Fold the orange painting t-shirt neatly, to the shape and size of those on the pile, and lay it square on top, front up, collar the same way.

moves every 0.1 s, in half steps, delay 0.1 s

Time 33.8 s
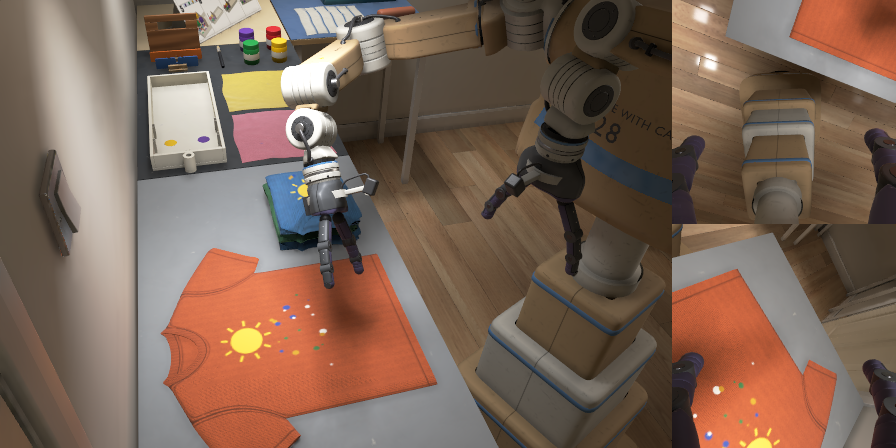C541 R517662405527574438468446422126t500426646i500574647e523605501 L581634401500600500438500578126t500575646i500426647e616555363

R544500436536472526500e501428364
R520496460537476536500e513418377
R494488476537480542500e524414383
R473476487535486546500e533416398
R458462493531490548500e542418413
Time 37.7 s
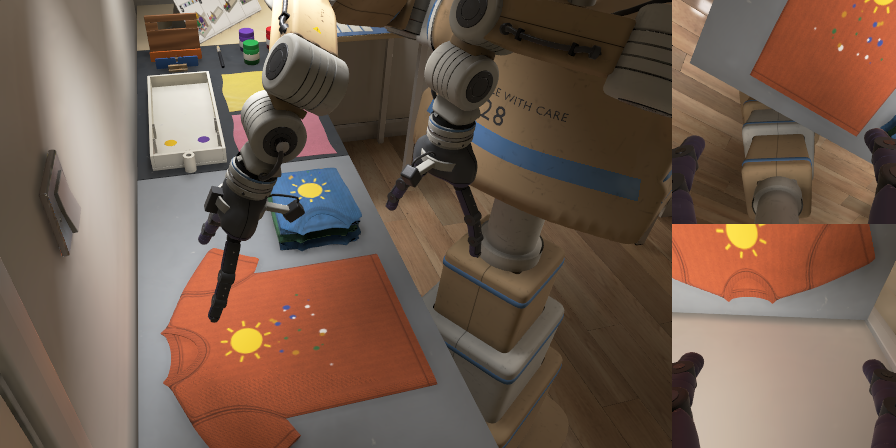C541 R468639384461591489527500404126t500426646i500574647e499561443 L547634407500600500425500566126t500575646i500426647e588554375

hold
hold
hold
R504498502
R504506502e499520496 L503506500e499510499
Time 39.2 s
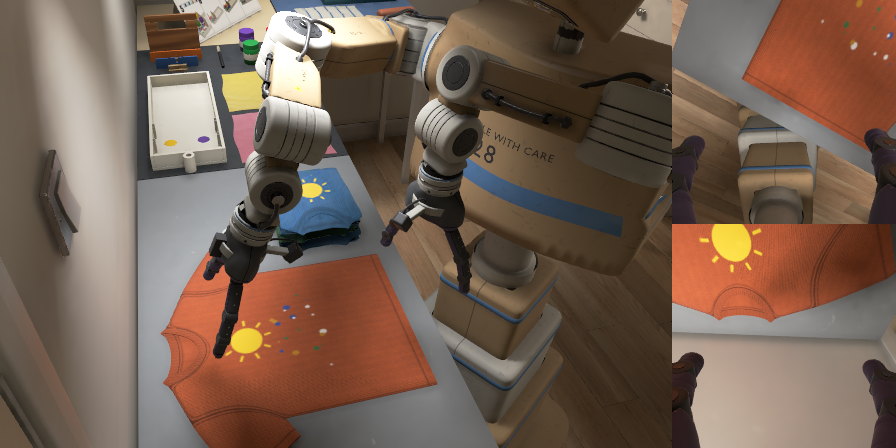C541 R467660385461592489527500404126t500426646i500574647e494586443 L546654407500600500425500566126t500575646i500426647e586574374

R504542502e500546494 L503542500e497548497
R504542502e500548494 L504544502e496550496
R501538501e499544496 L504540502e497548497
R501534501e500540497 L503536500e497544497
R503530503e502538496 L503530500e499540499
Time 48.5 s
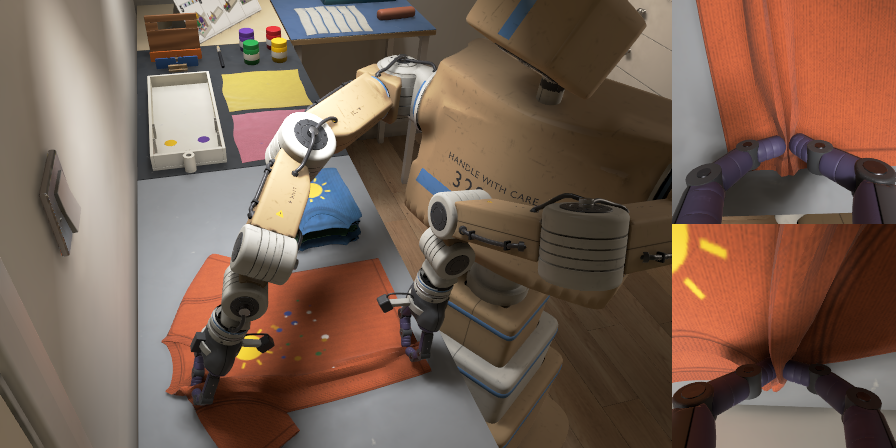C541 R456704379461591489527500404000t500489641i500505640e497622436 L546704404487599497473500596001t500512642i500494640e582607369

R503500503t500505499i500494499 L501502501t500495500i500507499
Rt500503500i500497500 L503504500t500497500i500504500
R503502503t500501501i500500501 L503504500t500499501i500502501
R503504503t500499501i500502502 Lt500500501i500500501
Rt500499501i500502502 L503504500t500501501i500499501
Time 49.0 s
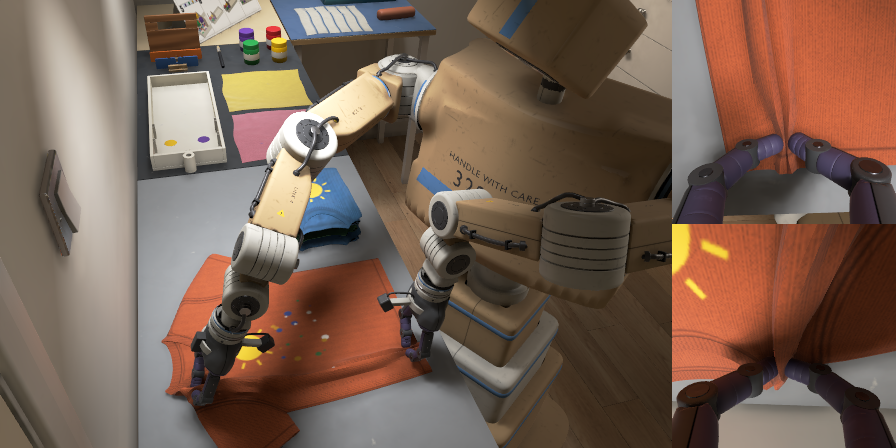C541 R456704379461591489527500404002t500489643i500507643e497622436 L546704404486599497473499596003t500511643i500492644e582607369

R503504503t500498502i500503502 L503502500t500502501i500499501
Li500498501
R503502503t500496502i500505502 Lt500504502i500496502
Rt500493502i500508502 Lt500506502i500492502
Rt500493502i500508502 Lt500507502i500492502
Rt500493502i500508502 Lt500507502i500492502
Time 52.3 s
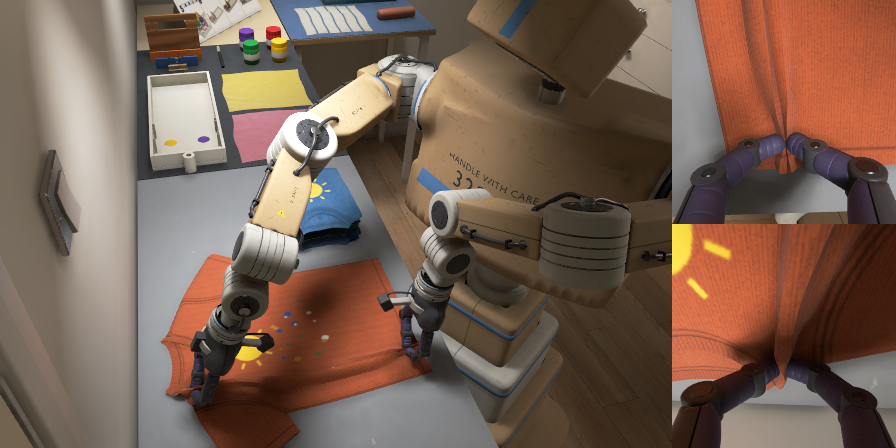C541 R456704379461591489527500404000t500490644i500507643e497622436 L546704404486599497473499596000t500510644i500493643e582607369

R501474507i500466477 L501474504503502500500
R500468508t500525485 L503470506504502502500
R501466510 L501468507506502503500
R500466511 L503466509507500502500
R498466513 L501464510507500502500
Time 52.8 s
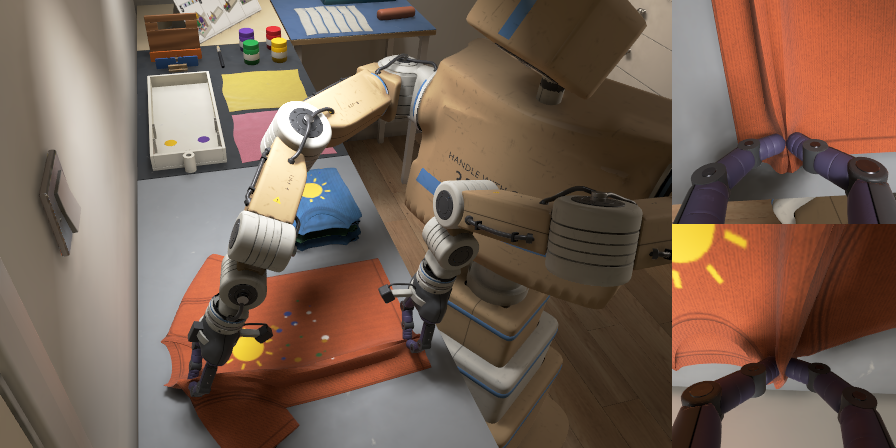C541 R456698381461591489528500404000t500490644i500507643e495617438 L546698405486599499474497596000t500510644i500493644e584603368

R498464516 L500464511507502502500
R500462517 L500464514510502502500t500475486
R497460520 L498462516511502503500
R497460523 L498462518513502505500
R495460527 L497460523514502503500t500475485i500534476
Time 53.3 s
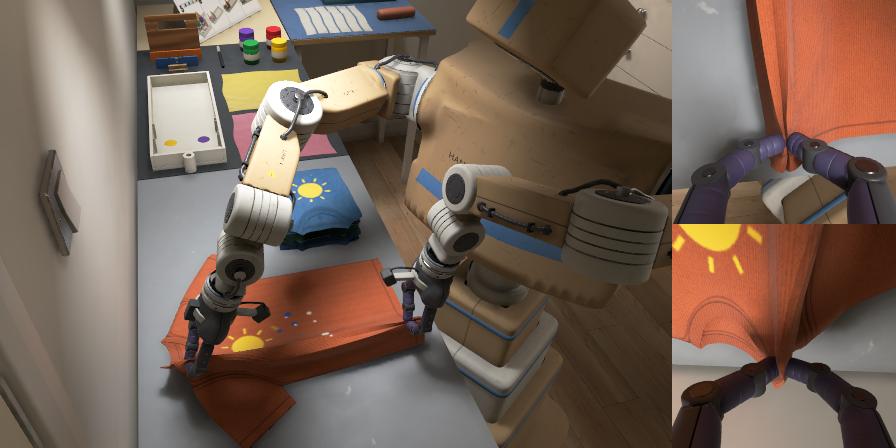C541 R454689384461591489528500404000t500490644i500507643e491611442 L545689408484598507475489596000t500510644i500493644e587599365

R496460528e490468518 L496462525517502503500
R495460530e491464522 L495462527515502505500
R493460531e489468524 L496462528515502505500
R495464532e491468525 L494464528515502505500
R495466532e494468522 L492466529517502503500
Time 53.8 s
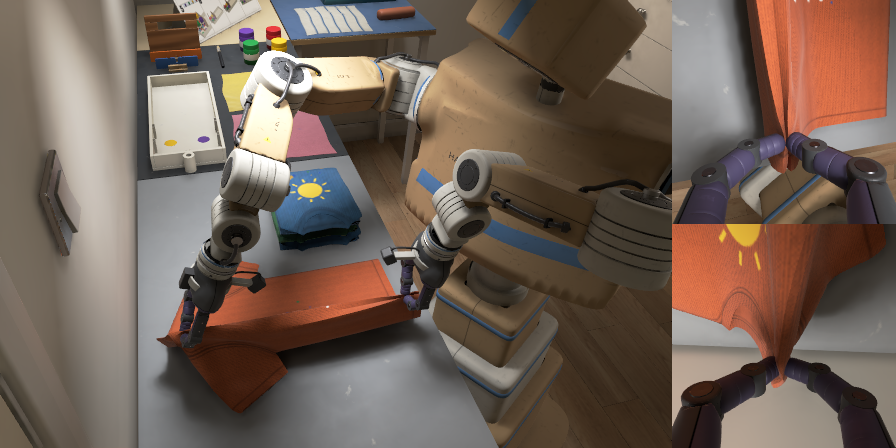C541 R452680391461591489528500404000t500490644i500507643e487602450 L543680415480596520477476594000t500510644i500493644e590597361

R493466534 L493470531515502505500
R493468537 L495470532515502505500
R493468537 L493470534517502506500
R492472538e491478531 L492472535518502505500
R493474539e495472530 L493474537515504505500
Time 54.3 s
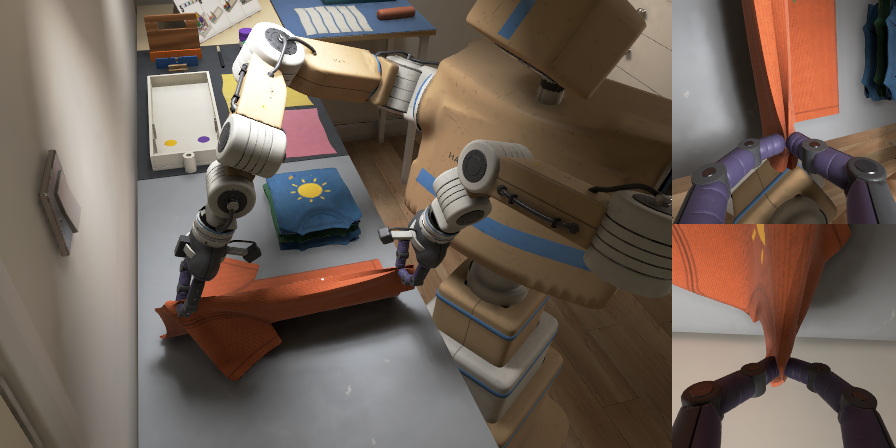C541 R450672399461591488528500404000t500490644i500507643e483595459 L541672423477591533480462590000t500510644i500494644e592597359

R492476538e495478530 L495480535513502505500
R493478537 L495482535513502505500
R493484537 L493486534511502503500
R492486535 L492486532511502503500
R493488534 L493488531511502503500
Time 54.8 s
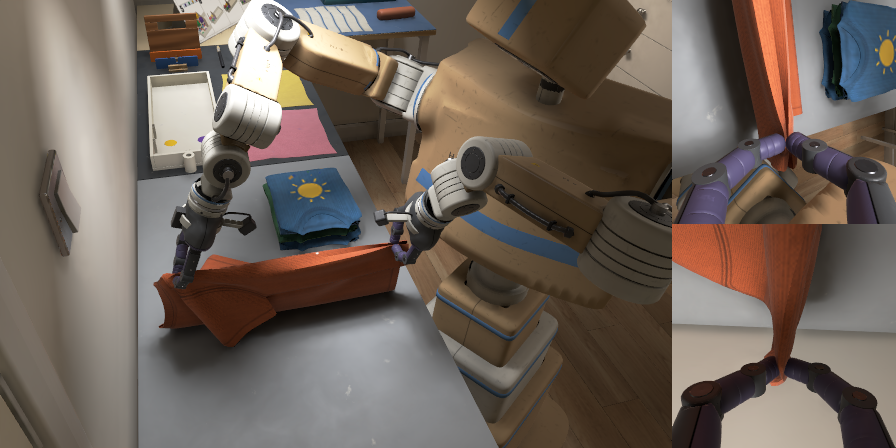C541 R448667408461591488528500404000t500490644i500507643e481589468 L538667432475586544483452586000t500510644i500494644e590600360

R495488532 L495490530508500503500
R495490530 L495492530508500503500
R495492527 L496494528508500503500
R496494525 L495494524
R497494523 L497496520504502502500
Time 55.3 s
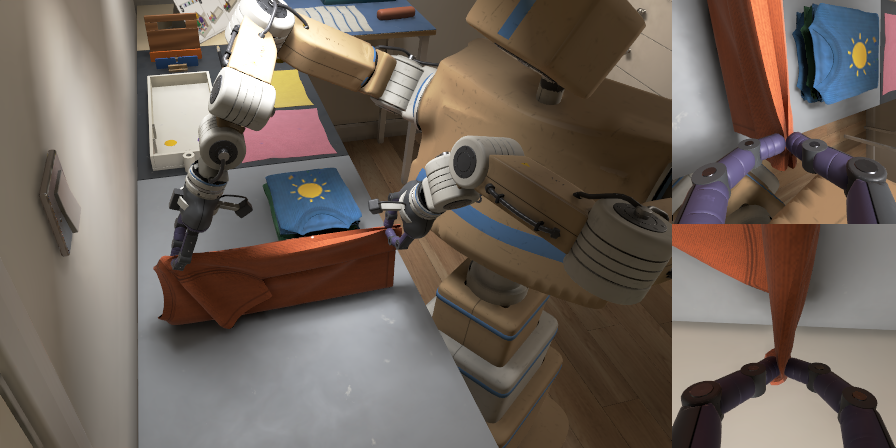C541 R445665417461591488528500404000t500490644i500507643e478588476 L536665441474582552485444581000t500510644i500494644e588602362

L501496513
R501496504
hold
L503498500
hold
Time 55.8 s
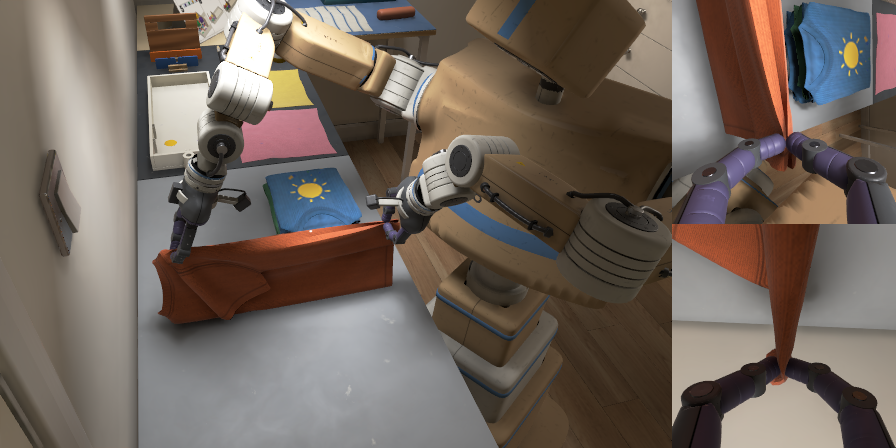C541 R444665420461591489528500404000t500490644i500507643e478588479 L535665443474580553486442580000t500510644i500494644e587603363

hold
R503496500
hold
hold
R503496500
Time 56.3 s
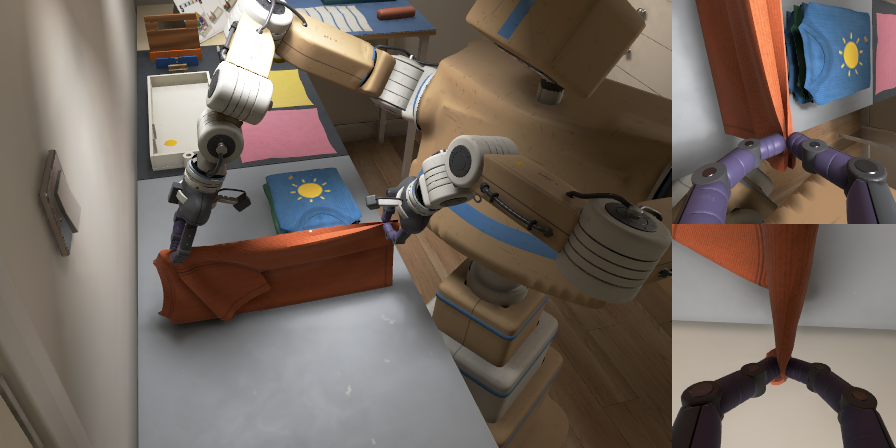C541 R444665420461591489527500404000t500490644i500507643e478588479 L535665443474580553486442580000t500510644i500494644e587603363

hold
hold
hold
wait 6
R503504500 L503504500
R503510500 L503512500
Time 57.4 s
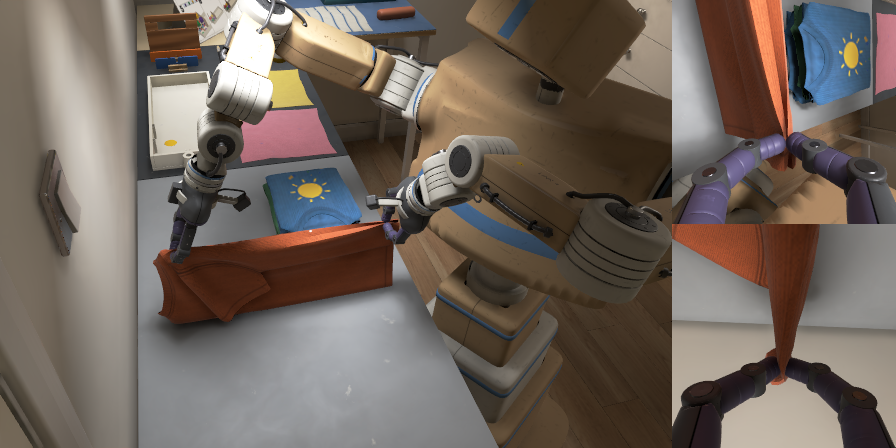C541 R444665420461591489527500404000t500490644i500507643e478588479 L535665443474580553486442580000t500510644i500494644e587603363

R504516499 L504516499
R504516499 L504516499
R504516496 L504516496
R504514496 L506516495
R506512492 L506514489
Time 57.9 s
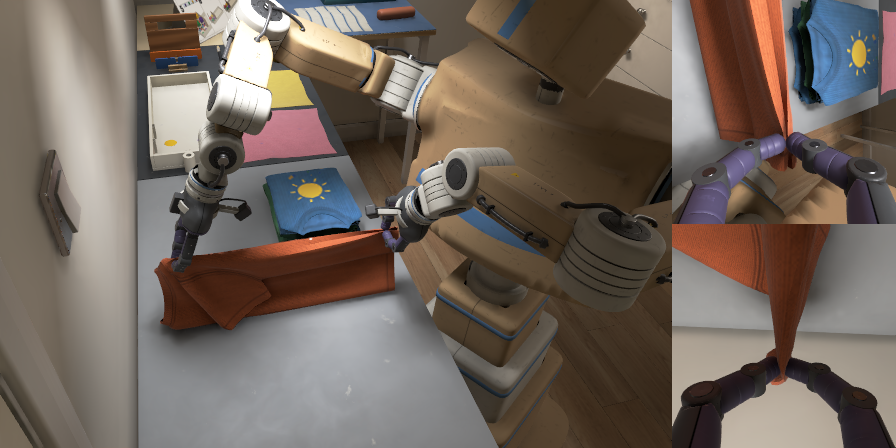C541 R444669419461591489527500404000t500490644i500507643e477591478 L535669443474580553486442580000t500510644i500494644e586606362

R509510486 L506510486
R509510478 L508510479
R509508475 L511510476
R512508472 L511510471
R512508472 L512508469
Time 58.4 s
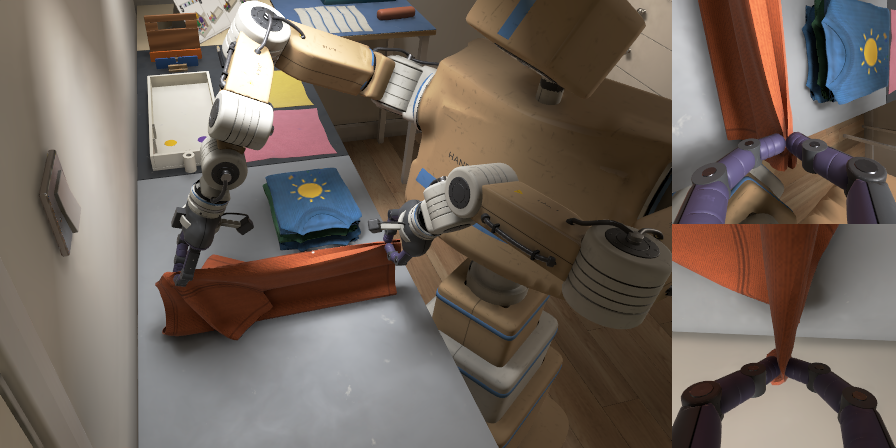C541 R446673415461591489527500404000t500490644i500507643e477593473 L536673439474580553486442580000t500510644i500494644e588609359

R512512472e512506464 L511510471
R511514473 L511514473
R509516478 L509518478
R509518480 L509522480
R508522482 L509524483497500500500
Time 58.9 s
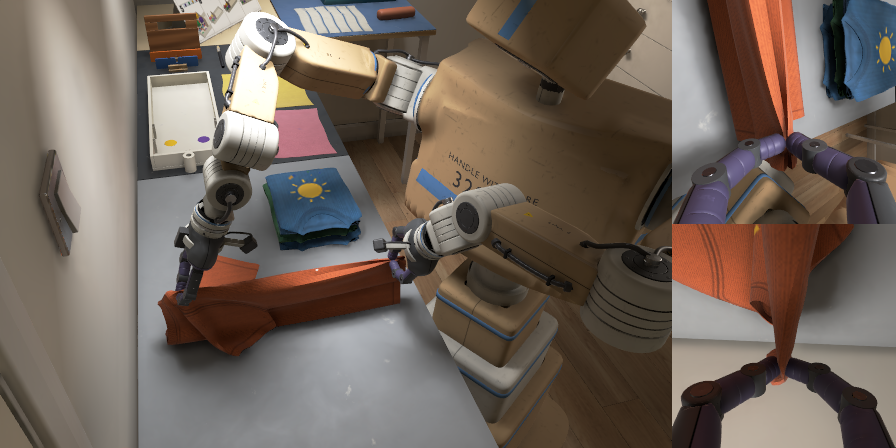C541 R448677407461591489527500404000t500490644i500507643e480594466 L538677431474580553486442580000t500510644i500494644e592611353

R508524482 L509524483
R508526485 L508524482497498500500
R508524485 L506526483
R508526485 L508528485497500500500
R507526487 L507528487496500498500
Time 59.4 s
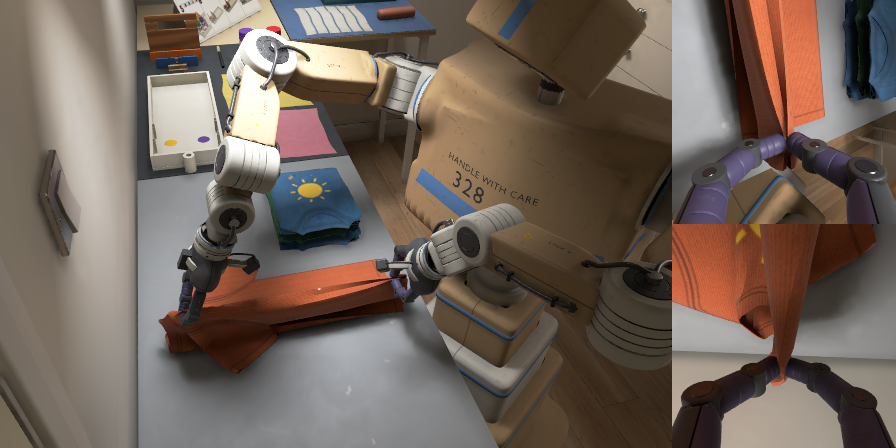C541 R449685403461591489527500404000t500490644i500507643e480599460 L540685426473581552485444581000t500510644i500494644e594615351

R507526487 L507526487
R507522487 L507522487496500498500
R508520485 L506518486
R508514485 L508516485496498498500
R508512485 L508512482
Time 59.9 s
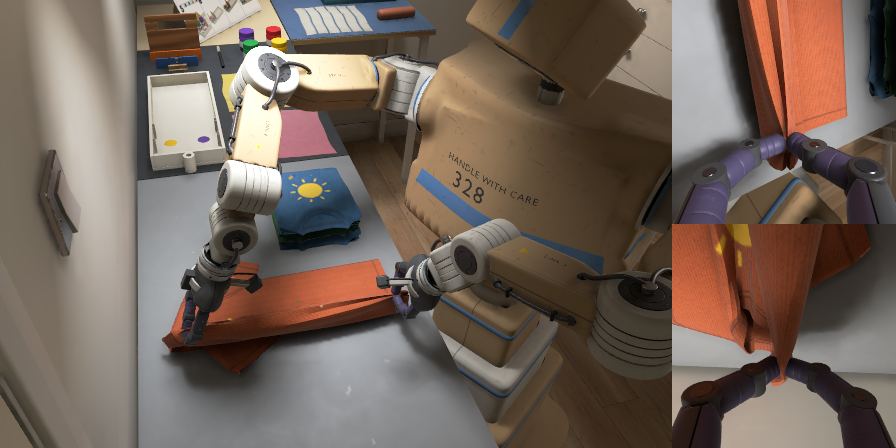C541 R450691399461591489527500404000t500490644i500507643e482604456 L541691423475583549485446583000t500510644i500494644e595618350

R509508480 L509510480497500500500
R509506480 L509508480497500500500
R509506480 L509506480494500500500
R509504480 L509504480
R509502480 L508502482496500498500
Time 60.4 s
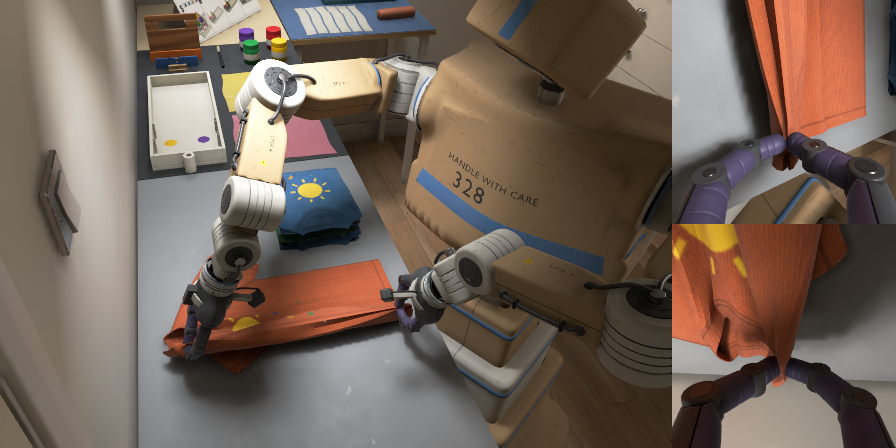C541 R451694394461591489527500404000t500490644i500507643e484607451 L542694418475585546484449585000t500510644i500494644e597619348

R509500483 L508500482
R508498485 L506500483
hold
R503496497
hold
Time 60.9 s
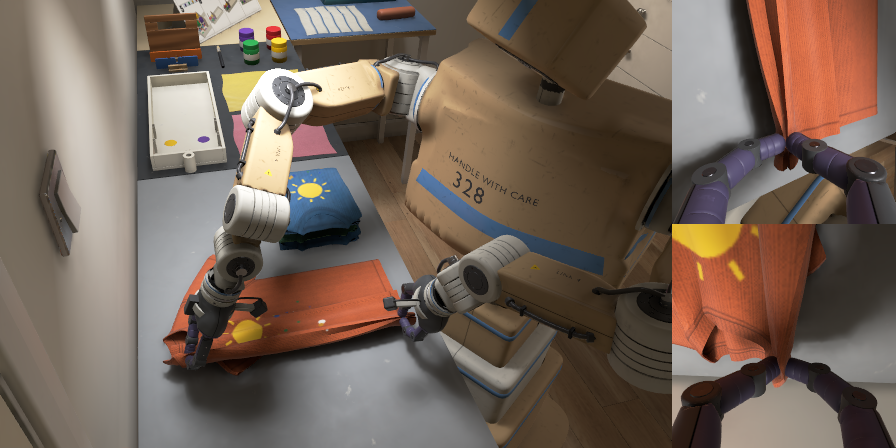C541 R453695390461591489527500404000t500490644i500507643e487609447 L543695414475586545483450585000t500510644i500494644e599619346

hold
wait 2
R503500497 L504498496497498500500
R504502493 L506500492
R507502490 L506502489497500500500
R506502489 L506504489497500500500
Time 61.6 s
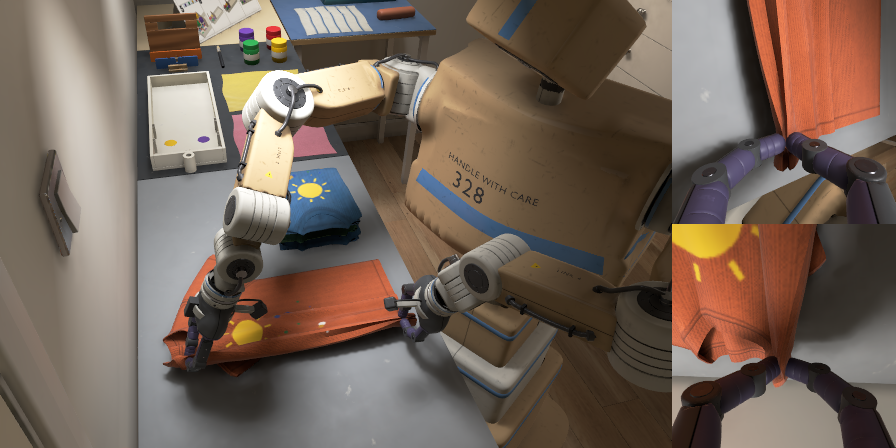C541 R453695389461591489528500404000t500490644i500507643e488610446 L544695413475586544483452586000t500510644i500494644e599618346

R507504487 L506504486496500498500
R506504486 L506504486496500498500
R508504485 L506506483496500498500e501490499
R509506483 L506506483493498498500e500492500
R509506483 L506506483493498498500e500496500
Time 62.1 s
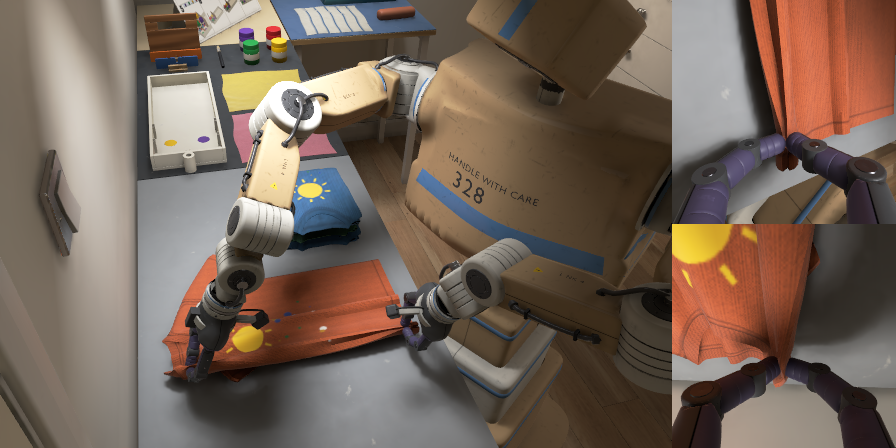C541 R454697385461591489527500404000t500490644i500507643e491612442 L545697410476588541482454587000t500510644i500494644e600617345

R508506485 L508506485493500498500e500498500
R506502483 L506506483493500498500
R507510487 L509510483493500498500
R506508486 L508506485493498498500
R507506487 L506504486493498498500
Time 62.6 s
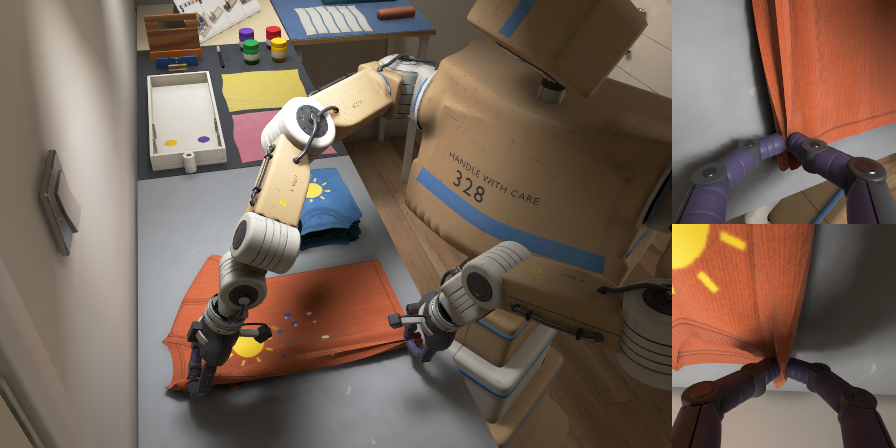C541 R455699381461591489527500404000t500490644i500507643e496616437 L546699405477590536481460589000t500510644i500494644e600616345

R507506487 L505506487493498498500
R507504490 L505506487493500498500
R506504492 L505504490
R506502495 L504502493496500498500
hold
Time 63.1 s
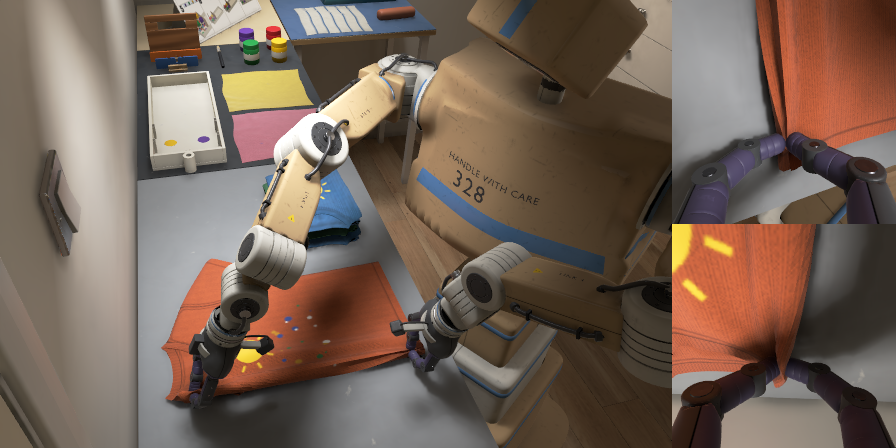C541 R456702376461591489528500404000t500490644i500507643e502620433 L547702401478593530480465592000t500510644i500494644e600615346

R503498503
L501498501
hold
hold
L501498501
R504496507
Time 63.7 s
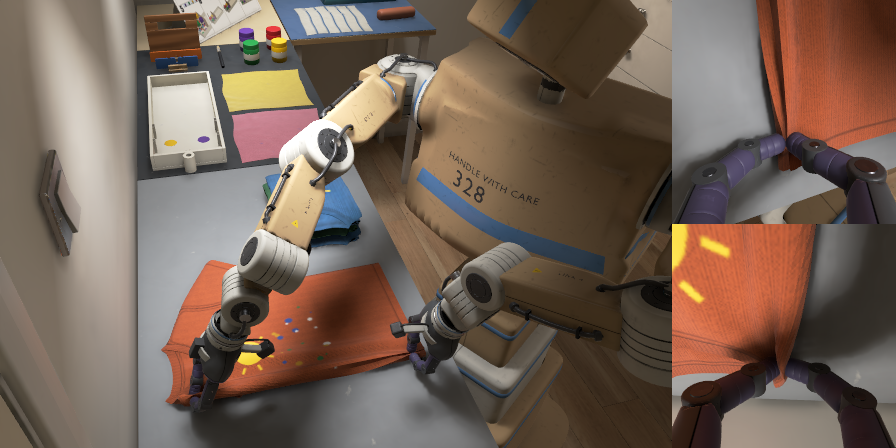C541 R457702375461591489528500404000t500490644i500507643e503622432 L547702400479593529479466592000t500510644i500494644e599615346

R504496510 L500498503
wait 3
Rt500523487i500469479 Lt500477487i500532479
Rt500513494i500482491 Lt500488494i500518490
Rt500498500i500501500 Lt500502500i500499500
Rt500492502i500510503 Lt500508502i500490503
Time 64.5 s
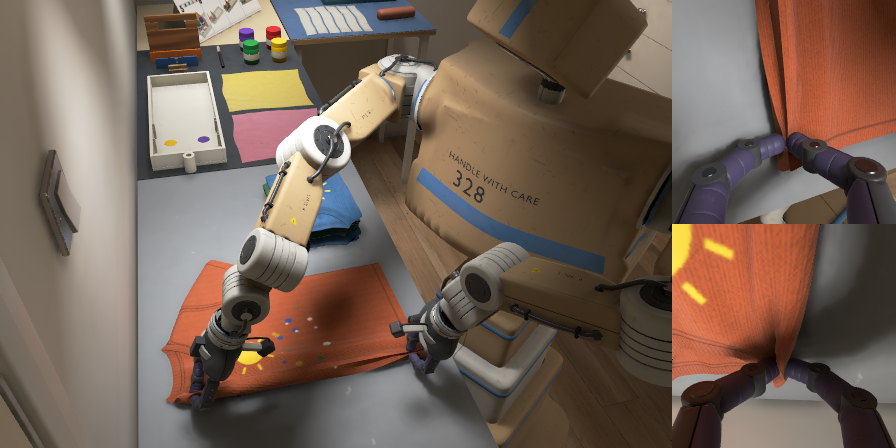C541 R457702376461591489528500404000t500490644i500507644e502621433 L547702400479593529479466592000t500510644i500494644e599615346

Rt500492502i500512503 Lt500508502i500488503
Rt500493502 Lt500507502i500489503
Rt500498501i500504501 Lt500502501i500496501
hold
Rt500497500i500503500 Lt500503500i500496500
R503496503 L501496499497498500500
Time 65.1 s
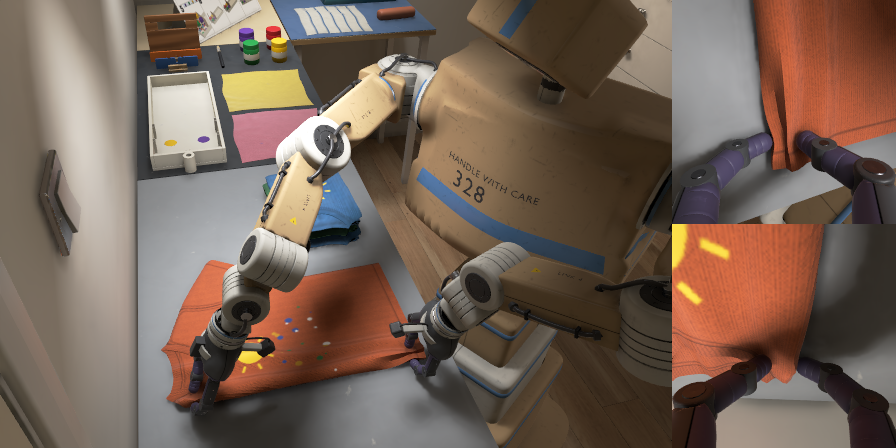C541 R457702376461591489528500404020t500482646i500518647e502621433 L547702400479593529479466592019t500518646i500482647e599615346

R504494499t500494500i500506500 L503496497494498500500t500506500i500493500
R504494496 L504494493493500498500i500494500
R504494496500502500500t500495500i500505500 L506492492492500497500t500504500i500494500
R506492495 L503492492489498497500
R507490496t500496500i500504500 L503492494490498498500t500504500i500496500
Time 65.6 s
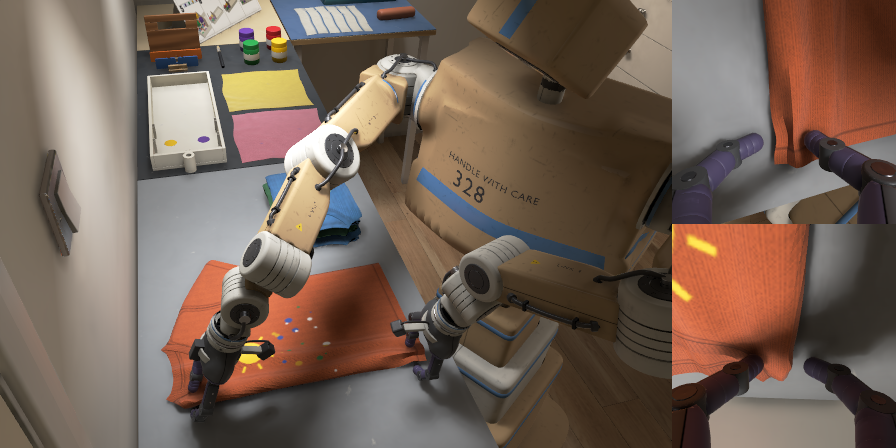C541 R457702374461592489527500404034t500474646i500525647e506623431 L548701398480595524478472593034t500525646i500475647e598613347

R506490500 L503490497493498498500i500498500
R504486502 L503488497496500498500
R504480502 L503482497496500498500
R504470502 L503472497493498498500
R506460503 L504460499489498497500
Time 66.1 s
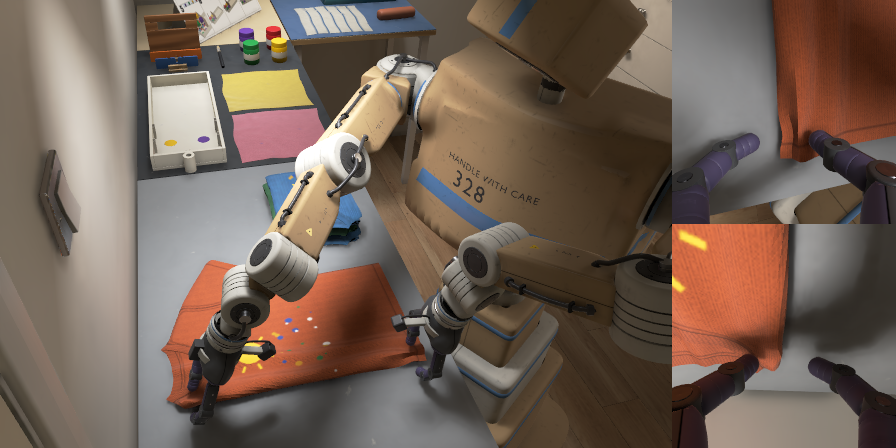C541 R458699372461591489527500404040t500471646i500528647e510625429 L548699397481596519477477595040t500529646i500472647e597610349

R506452503 L501452501486498497500
R507446504 L499446501483498494500
R507454507 L500454500486498494500
R504472507 L500474500492498497500
L501492501
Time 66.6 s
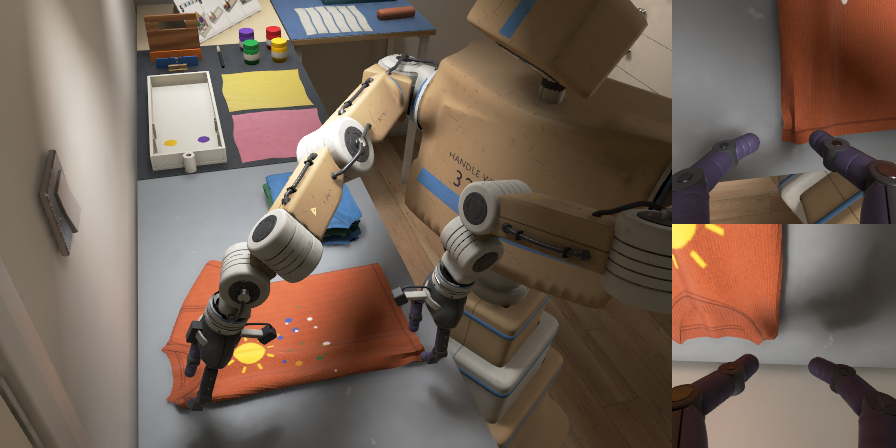C541 R458688372461591489527500404040t500471646i500528647e511618428 L548688396484598507474489596040t500529646i500472647e594599355

hold
R505498506
hold
hold
R508496509500498500500 L500496492499496501500
